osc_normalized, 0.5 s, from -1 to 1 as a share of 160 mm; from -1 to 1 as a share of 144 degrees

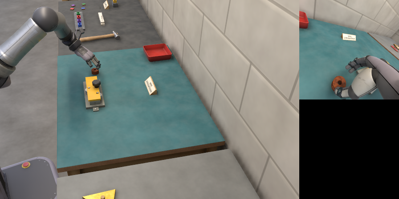R 505 3 51, 34 13 -93, 35 -94 0, 48, tips 13 9 104, 20 69 106, 5 70 106, -8 34 55. Base. Camera 137 -1276 830, 37 70 -60, 89 -46 1

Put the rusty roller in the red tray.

[0.007, 0.015, -0.177, 0.000, 0.000, 0.000, -0.18, 0.000, 0.000, 0.000, 0.000, 0.000, 0.000, 0.000, 0.000, 0.000, 0.000, 0.000, 0.000, 0.000, 0.000, 0.000]
